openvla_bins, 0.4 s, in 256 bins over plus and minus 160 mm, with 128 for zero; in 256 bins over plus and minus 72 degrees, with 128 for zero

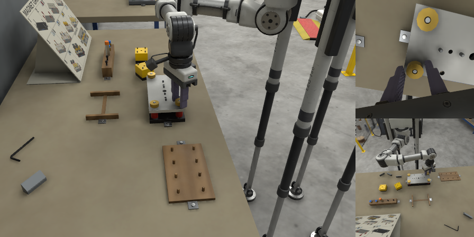R 5 -55 1003, -1 82 58, -53 -50 69, 35. Base. Camera 608, 2 -81 -58

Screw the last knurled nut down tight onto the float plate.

128 128 128 128 127 127 0 128 128 128
